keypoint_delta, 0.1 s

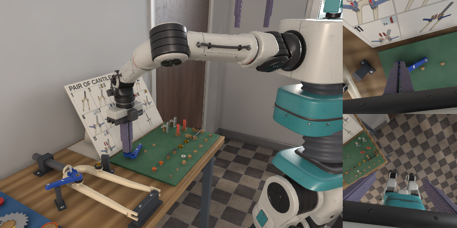R 325 43 1094, 0 100 0, 94 0 34, 128. L -156 466 828, -1 100 0, 59 0 81, 4. Base. Camera 513, 0 37 93, 100 -1 0

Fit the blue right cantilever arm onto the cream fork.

R500500500 L487467485497500497503500504
